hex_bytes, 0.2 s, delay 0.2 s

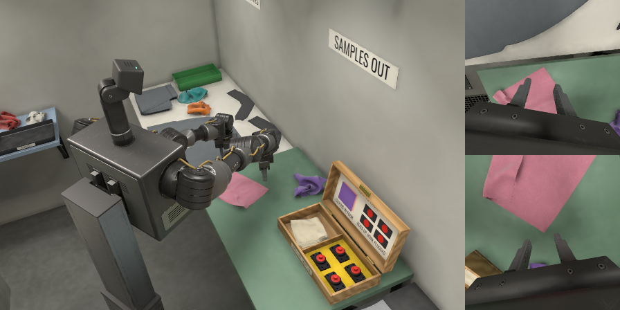R 26 1277 1477, 0 100 0, -4 0 100, 46. L -142 1277 1634, 0 100 0, 100 0 4, 45. Base. Camera 1376, -6 61 79, 100 9 0

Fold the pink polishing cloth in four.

8028038EE80080080095E8038078EF80080080096F800800800
